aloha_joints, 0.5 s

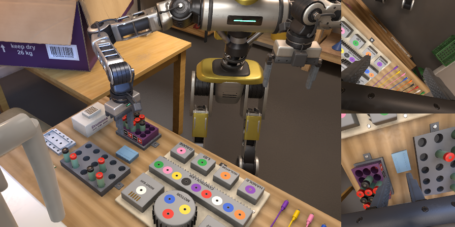R joints 42 73 -45 107 -103 92 -27, 391 -380 120, 0 1 -100, 82 -57 -1, 34. L joints 111 33 -89 105 111 -97 74, 391 99 322, 0 0 -100, 0 100 0, 110. Torso joints 419. Base. Camera 1165 -178 797, -79 -5 -62, -8 100 1
[1.941, 0.574, -1.553, 1.832, 1.930, -1.698, 1.286, 1.00, 0.731, 1.266, -0.792, 1.860, -1.790, 1.598, -0.468, 0.31, 0.419, 0.000, 0.000, 0.000]

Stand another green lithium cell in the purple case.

[1.941, 0.574, -1.553, 1.832, 1.930, -1.698, 1.286, 1.00, 0.990, 0.960, -0.838, 1.224, -1.953, 1.675, -0.842, 0.31, 0.419, 0.000, 0.000, 0.000]
